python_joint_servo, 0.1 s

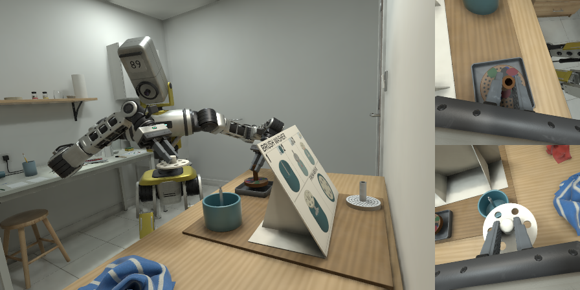R joints 71 18 -56 114 -123 85 -148, 446 59 228, 45 53 -72, 77 -64 0, 23. L joints 126 130 -116 123 -71 86 118, 254 379 105, 30 -58 -76, -89 -46 0, 18. Torso joints 336. Base. Camera 1194 105 375, -98 13 -16, 15 99 -9
right.servo_j([1.245, 0.307, -0.982, 1.981, -2.142, 1.491, -2.581])
right.gripper.move(0.023)
left.servo_j([2.198, 2.262, -2.030, 2.149, -1.235, 1.499, 2.052])
left.gripper.move(0.018)
torso.move(0.336)
base.move(0.000, 0.000, 0.000)

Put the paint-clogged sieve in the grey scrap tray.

right.servo_j([1.246, 0.307, -0.982, 1.982, -2.141, 1.491, -2.581])
right.gripper.move(0.000)
left.servo_j([2.191, 2.282, -2.077, 2.137, -1.264, 1.464, 2.004])
left.gripper.move(0.000)
